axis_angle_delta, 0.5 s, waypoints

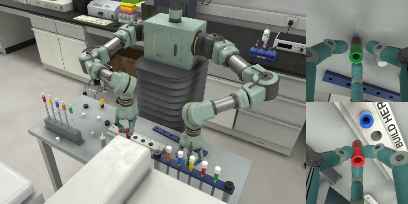R 502 34 87, 0 0 -100, -45 89 -1, 14, tips 0 -14 146, 14 8 146, -13 8 146. L 477 319 44, 0 0 -100, 76 -65 0, 31, tips 0 24 147, 21 -12 146, -20 -12 146. Base. Camera 1181 557 831, -71 -42 -57, -51 86 1

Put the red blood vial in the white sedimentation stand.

right position: -3.6 5.6 -0.7; rotation: 0.15 0.07 0.99 2.9; gripper: 0.0; thumb: 0.0 0.9 -0.4; index: -1.2 -0.7 -0.7; middle: 1.1 -0.7 -0.6
left position: 0.0 0.0 0.0; rotation: -0.87 -0.50 -0.04 0.9; gripper: 3.1; thumb: 0.0 -0.1 0.0; index: 0.0 0.0 0.0; middle: 0.0 0.0 0.0
base: 0.0 -0.1 0.0
